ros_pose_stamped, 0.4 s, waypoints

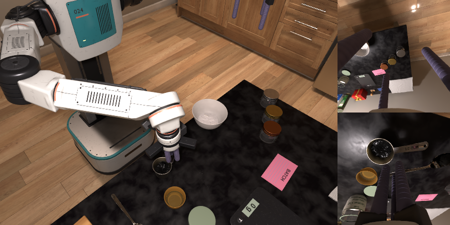R 750 -133 90, 1 11 -99, -85 53 5, 15. L 632 385 340, 0 0 -100, 0 100 0, 116. Camera 1046 -423 759, -49 46 -74, 68 73 0
right_pose: {position: {x: 0.7501, y: -0.1329, z: 0.0898}, orientation: {x: -0.482, y: 0.874, z: 0.048, w: 0.032}}
right_gripper: {position: 0.0153}
left_pose: {position: {x: 0.6316, y: 0.3846, z: 0.3403}, orientation: {x: 0.000, y: -1.000, z: 0.000, w: 0.001}}
left_gripper: {position: 0.1160}

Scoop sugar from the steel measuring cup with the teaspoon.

right_pose: {position: {x: 0.7343, y: -0.0578, z: 0.0894}, orientation: {x: -0.481, y: 0.874, z: 0.055, w: 0.036}}
right_gripper: {position: 0.0096}
left_pose: {position: {x: 0.6320, y: 0.3849, z: 0.3397}, orientation: {x: 0.000, y: -1.000, z: 0.000, w: 0.001}}
